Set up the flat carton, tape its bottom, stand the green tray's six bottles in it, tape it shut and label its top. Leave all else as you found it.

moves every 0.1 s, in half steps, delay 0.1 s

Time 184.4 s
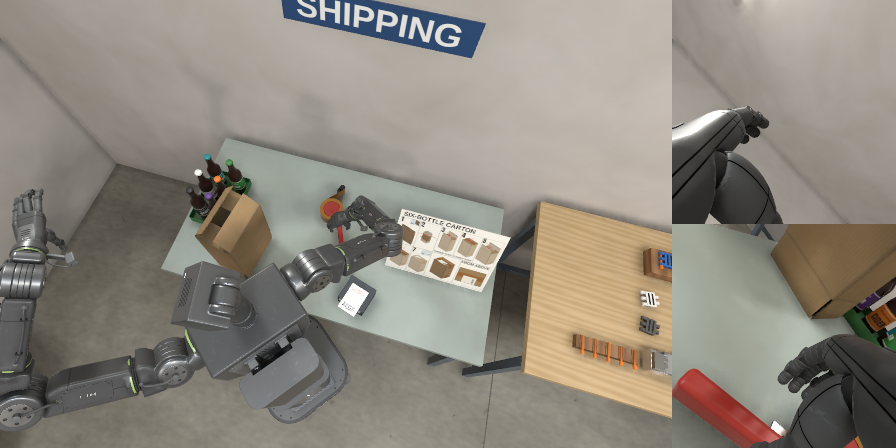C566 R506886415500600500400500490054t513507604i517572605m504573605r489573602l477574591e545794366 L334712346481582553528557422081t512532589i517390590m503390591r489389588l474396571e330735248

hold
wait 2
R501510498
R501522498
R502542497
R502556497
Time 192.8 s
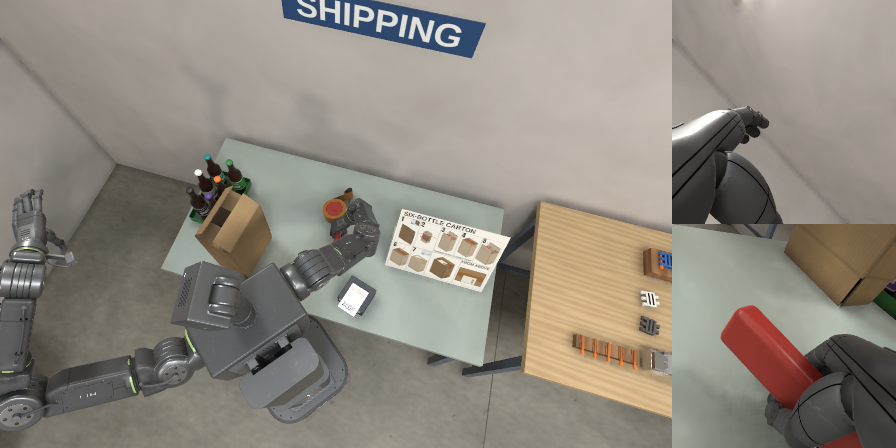C566 R506902411503597478401500490000t517536600i518547604m504544601r491534593l478542589e527811372 L334712346481582553528557422081t512532589i517390590m503390591r489389588l474396571e330735248

Ri498486494r501489489l505495497
Rr500489489l504496498
Rt496522489r501489489
hold
hold
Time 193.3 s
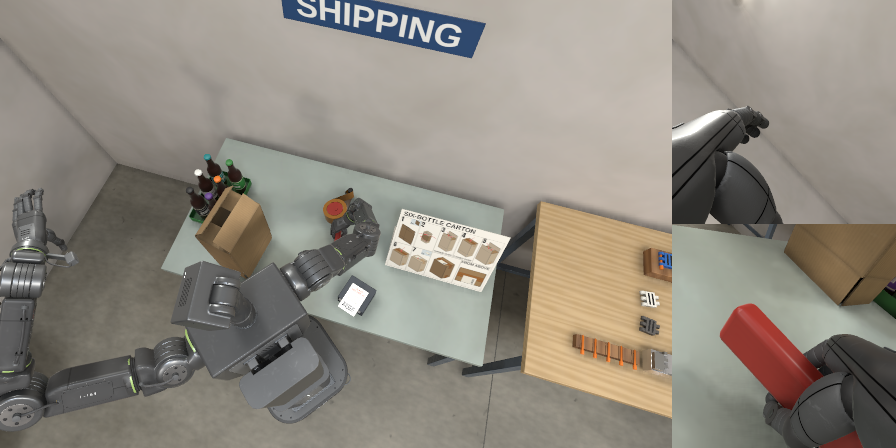C566 R506902411503597477401500490000t517536600i520545604m503539600r491532590l480542588e527811372 L334712346481582553528557422081t512532589i517390590m503390591r489389588l474396571e330735248

Rt501489502i500501500r500505505l501503501
Rt503476502i500500499
Rt504475502i500501500
Rr499501500
Rt500494500i500502501
